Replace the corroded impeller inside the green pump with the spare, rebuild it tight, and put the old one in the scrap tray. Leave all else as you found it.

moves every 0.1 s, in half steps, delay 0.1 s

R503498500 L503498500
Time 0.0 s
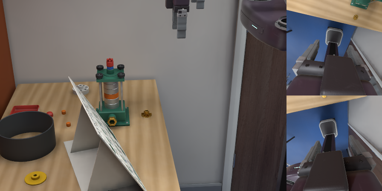C526 R553605659500600500491500600094e599496664 L531613598500600500492500600094e578507584

R495506491 L509502489500502500500
R485518477 L520510472500508500500
R472532462 L532520451500512500500
R459544449 L544526433500516500500
R453552438 L550530422500520500500
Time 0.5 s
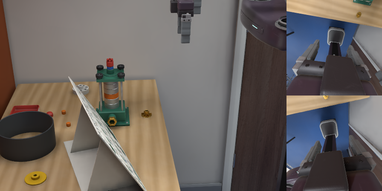C526 R547612652501600501491499600094e588499660 L537617589500600500500500600094e579506580

R449554435499502502500 L553532419500522500500
R449554435 L556532419499520502500
R449556435 L557532420497520500500
R451554437 L556532422498522499500
R450556438 L556532419498522499500
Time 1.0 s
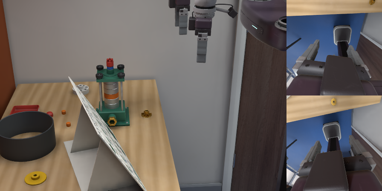C526 R533627635501600501492499600094e569511648 L550626568500600501520499598094e580506569

R451554440497502503500 L556532419497520500500
R453550441 L556532419497520500500
R461538453 L556532419497522500500
R474528469 L557534420498522499500
R485514483 L554532425498520499500
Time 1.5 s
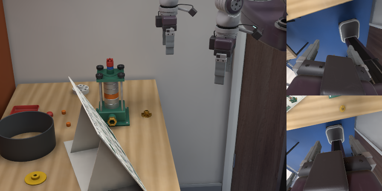C526 R522639622501600501493499600094e558524639 L564636546500600501539499592094e580511552

R494506492 L551528428497518500500
L545524441497516500500
L533516457497512500500e516518461
L519508474e514510480
Re500502500 L506500489500502500500e509504495
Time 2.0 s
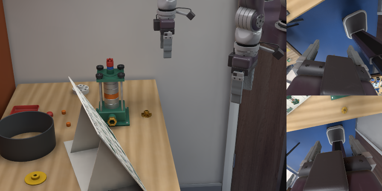C526 R521640621500600500493500600094e558526639 L574642532500600500550500587094e582516539

hold
hold
hold
hold
L503498503
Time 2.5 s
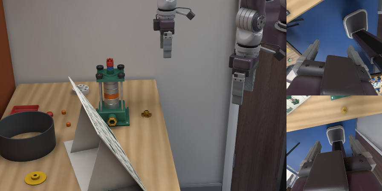C526 R521640621500600500493500600094e558525639 L574642532500600500550500587094e583516539

R505496504 L503496503
hold
hold
hold
B501499500
B508496500
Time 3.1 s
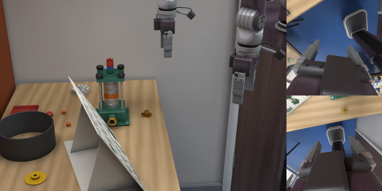C526 R521640621500600500493500600094e558525639 L574641532500600500550500587094e583515540

L502498504 B520491500
B533485500
B543480500
B550477501
B555474501
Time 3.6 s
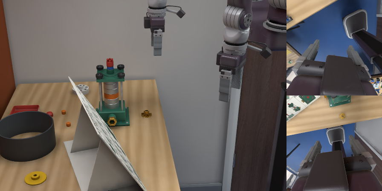C526 R506640627500600500493500600094e539525646 L558641538500600500550500587094e564515547

B554474500
B550477500
B544480500
B533485500
B521490500
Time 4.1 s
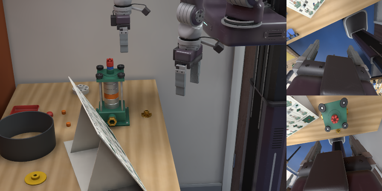C526 R478640637500600500493500600094e514525655 L530641548500600500550500587094e539515556

hold
hold
hold
hold
hold
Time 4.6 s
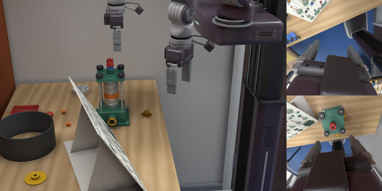C526 R476639638500600500493500600094e511525656 L529641549500600500550500587094e537515557

hold
hold
hold
hold
hold
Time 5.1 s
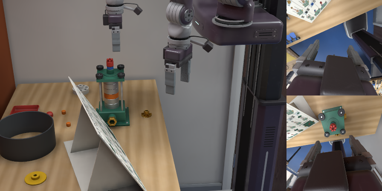C526 R475640638500600500493500600094e511525656 L527641549500600500550500587094e537515557

R486512501500500500460
R467526502500500500460
R465542502500500500460
R473552501499500502483
R487556503
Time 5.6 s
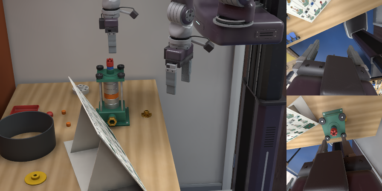C526 R469647638501600500493500600041e505534655 L527641549500600500550500587094e537515557

R499554502
R503542503
R503528503
R500512503
R502504501
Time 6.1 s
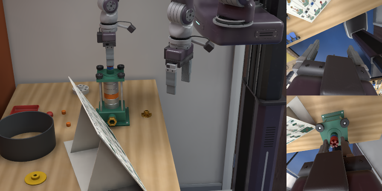C526 R468658638500600500493500600041e502541653 L528641549500600500550500587094e537515557

hold
hold
hold
R500498503500500500460
hold
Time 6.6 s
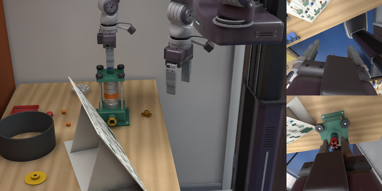C526 R468658638500600500493500600029e502541653 L528641549500600500550500587094e537515557

hold
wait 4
R503478503
R503460503
R505446509
R509452520
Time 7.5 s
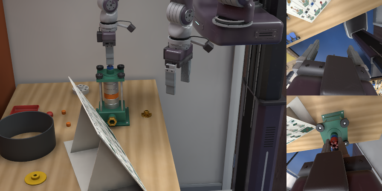C526 R468653638500600500493500600027e504536654 L527641549500600500550500587094e537515557

R516482541
R520514560
R526540578
R529550588
R532560588
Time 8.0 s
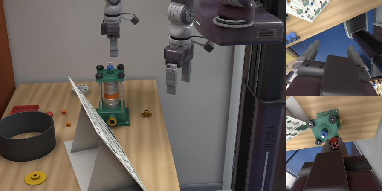C526 R473655652500600499493501600027e502535663 L527641549500600500550500587094e537515557

R531572582
R527584571
R523592560
R518596548
R514602540
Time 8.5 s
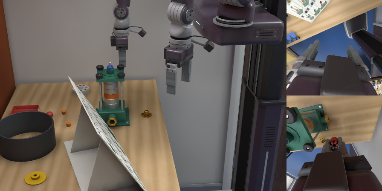C526 R480676671501600499493501600027e494553674 L528641549500600500550500587094e537515557

R513604534
R512606530
R510606526
R508602519
R505584509
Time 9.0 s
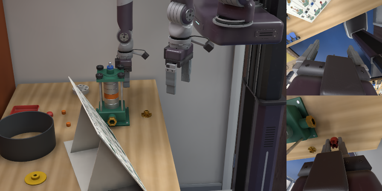C526 R482704678501600500493500600027e492580679 L528641549500600500550500587094e537515557

R503562503
R502538501
R502524501
R500510500
hold
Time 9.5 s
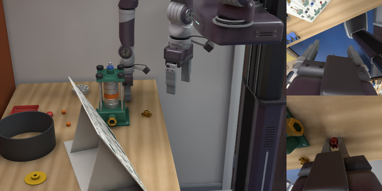C526 R483716679500600500493500600027e493590680 L528641549500600500550500587094e537515557

hold
R499500502
hold
hold
hold
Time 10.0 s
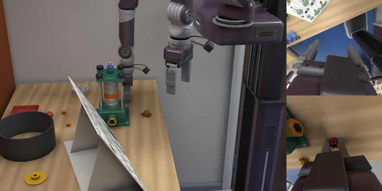C526 R482716679500600500493500600027e493590680 L527641549500600500550500587094e537515557

R502498501
hold
hold
hold
R503498500500500500514
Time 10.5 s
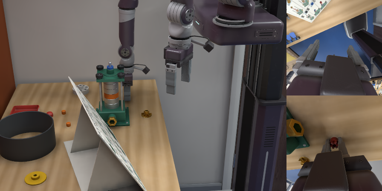C526 R482716679500600500493500600027e493590680 L527641549500600500550500587094e537515557

hold
hold
hold
hold
R502486501
R503464500
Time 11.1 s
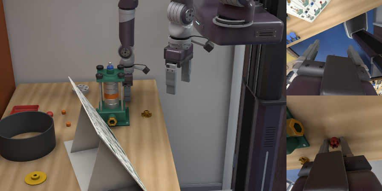C526 R483715679500600500493500600041e493589680 L527641549500600500550500587094e537515557

R503436497
R502412494
R500396487
R498392480500500500529
R496388476
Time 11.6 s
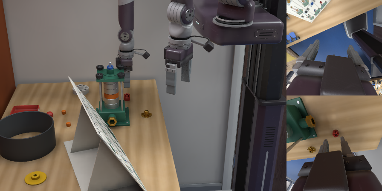C526 R482692677499600500493500600043e493566677 L528641549500600500550500587094e537515557

R497390475500500497500
R496390473
R495390475
R494394467
R492400452
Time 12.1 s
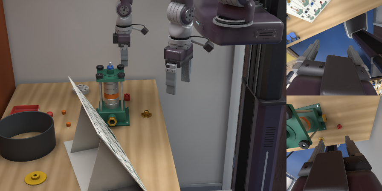C526 R480664669499600500493500600070e501539672 L528641549500600500550500587094e537515557

R486422432
R481448410
R479472400
R477488399
R482496418
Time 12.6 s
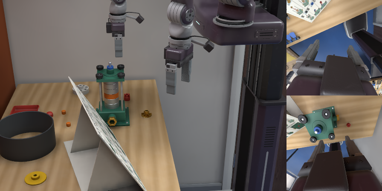C526 R474652647500600501493499600070e506533659 L527641549500600500550500587094e537515557

R489500447
R494500472
R500500487
hold
hold
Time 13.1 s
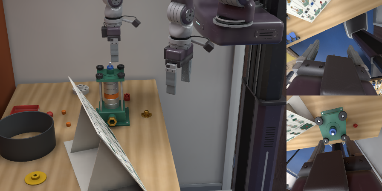C526 R472652638500600500493500600070e506535654 L528641549500600500550500587094e537515557

R502500501
hold
hold
R499500502500500500469
R489508501
R479520501
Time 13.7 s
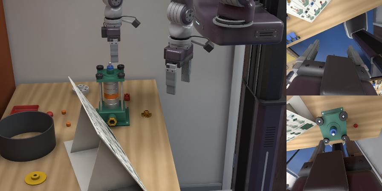C526 R472652638500600500493500600039e505536654 L528641549500600500550500587094e537515557

R477532499
R483538502
R493532502
R500522503
R503510503
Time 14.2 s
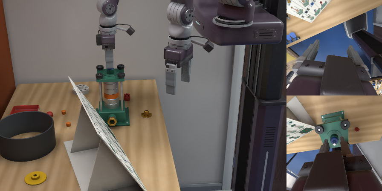C526 R467661638500600500493500600039e501545653 L527641549500600500550500587094e537515557

hold
hold
R502498501500500500461
hold
hold
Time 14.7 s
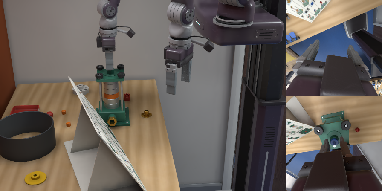C526 R467662638500600500493500600025e501545653 L528641549500600500550500587094e537515557

hold
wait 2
R502480501
R502460501
R503452503499502502500
R505452504499506502500
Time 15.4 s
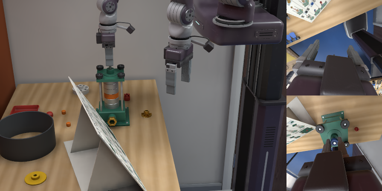C526 R467655638500600500494500600025e503540654 L527641549500600500550500587094e537515557

R510458510500514500500
R516468521500520497500
R530490540500526497500
R543512558500530500500
R550528569500534500500
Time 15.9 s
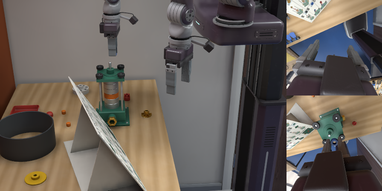C526 R473651645500600499513501599025e507533659 L527641549500600500550500587094e537515557

R554538570500534500500
R552550566501536498500
R547562562503536500500
R539574553502536501500
R533580545502536501500
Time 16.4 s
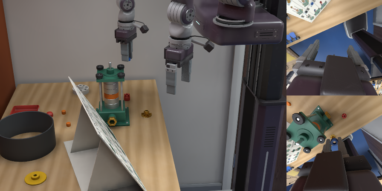C526 R486665662500600500545500589025e502540666 L528641549500600500550500587094e537515557

R533586542500536500500e459572516 Le502500501
R531588541499536502500e458578520
R531588541499536502500
R530586540500536503500
R529590537502536501500
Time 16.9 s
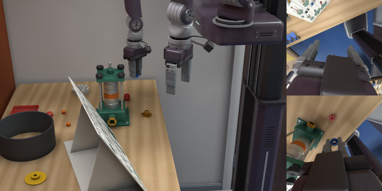C526 R494689672500600500572500569025e494561672 L527641549500600500550500587094e537515557

R526590531502536501500
R518590525500534503500
R512588517499532502500
R508570509499526502500
R505552504500518503500
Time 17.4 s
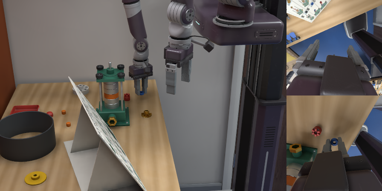C526 R499712678501600500590500544025e493585677 L527641549500600500550500587094e537515557

R502534501502510501500
R500520500
R500508500
hold
hold
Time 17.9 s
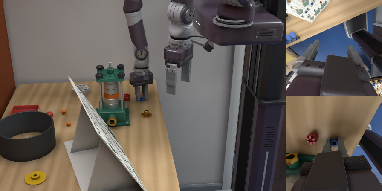C526 R498717678500600501591500540024e494590677 L528641549500600500550500587094e537515557

hold
R502502501
R502504501
hold
hold
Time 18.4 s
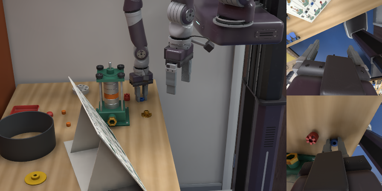C526 R498717678500600500591500540024e494590677 L528641549500600500550500587094e537515557

R502500501
hold
hold
hold
R502498501
